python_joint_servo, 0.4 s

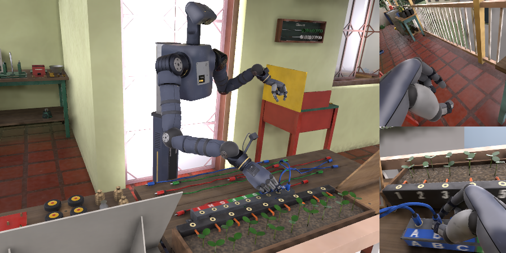R joints 16 18 7 83 28 -41 40, 665 -341 53, 53 50 -69, 76 -64 12, 2, tips 20 34 124, 17 56 125, 6 45 63, -10 42 56, -22 42 51. L joints -21 47 32 140 32 -81 62, 416 415 214, 36 -15 -92, -74 -65 -18, 15, tips 15 -26 124, 15 -67 125, 6 -43 75, -10 -40 66, -21 -39 60. Torso joints 720. Base. Camera 919 -1349 611, -51 80 -32, 83 55 4
right.servo_j([0.279, 0.306, 0.122, 1.442, 0.487, -0.710, 0.701])
right.gripper.move(0.002)
right.move_thumb(0.020, 0.034, 0.124)
right.move_index(0.017, 0.056, 0.125)
right.move_middle(0.006, 0.045, 0.063)
right.move_ring(-0.010, 0.042, 0.056)
right.move_little(-0.022, 0.042, 0.051)
left.servo_j([-0.363, 0.821, 0.563, 2.446, 0.566, -1.418, 1.086])
left.gripper.move(0.015)
left.move_thumb(0.015, -0.026, 0.124)
left.move_index(0.015, -0.067, 0.125)
left.move_middle(0.006, -0.043, 0.075)
left.move_ring(-0.010, -0.040, 0.066)
left.move_little(-0.021, -0.039, 0.060)
torso.move(0.720)
base.move(0.000, 0.000, 0.000)

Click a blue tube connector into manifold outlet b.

right.servo_j([0.279, 0.306, 0.110, 1.406, 0.491, -0.697, 0.684])
right.gripper.move(0.000)
right.move_thumb(0.018, 0.060, 0.113)
right.move_index(0.021, 0.030, 0.112)
left.servo_j([-0.351, 0.830, 0.550, 2.442, 0.564, -1.424, 1.093])
left.move_index(0.015, -0.068, 0.125)
left.move_ring(-0.010, -0.040, 0.065)
